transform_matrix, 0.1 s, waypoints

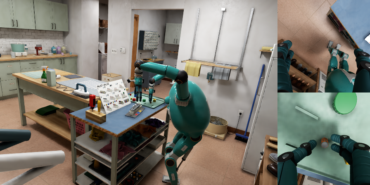R 356 -361 859, 0 1 -100, 8 -100 -1, 29, tips 0 -24 145, 12 23 147, -12 23 146. L 398 425 1156, 0 0 -100, 35 -94 1, 126, tips 0 75 145, 12 -74 147, -12 -74 147. Base. Camera 197 1747 1597, 14 -95 -29, -98 -16 7
right matrix: 0.996 0.085 -0.002 0.356 0.085 -0.996 0.008 -0.361 -0.002 -0.008 -1.000 0.859; gripper: 0.029; thumb: 0.000 -0.024 0.145; index: 0.012 0.023 0.147; middle: -0.012 0.023 0.146
left matrix: 0.938 0.347 0.002 0.398 0.347 -0.938 -0.005 0.425 0.001 0.005 -1.000 1.156; gripper: 0.126; thumb: 0.000 0.075 0.145; index: 0.012 -0.074 0.147; middle: -0.012 -0.074 0.147
base: 0.000 0.000 0.000

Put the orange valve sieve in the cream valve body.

right matrix: 0.996 0.092 0.002 0.356 0.092 -0.996 -0.003 -0.361 0.002 0.003 -1.000 0.851; gripper: 0.030; middle: -0.012 0.023 0.147
left matrix: 0.940 0.342 0.004 0.398 0.342 -0.940 -0.008 0.425 0.001 0.009 -1.000 1.156
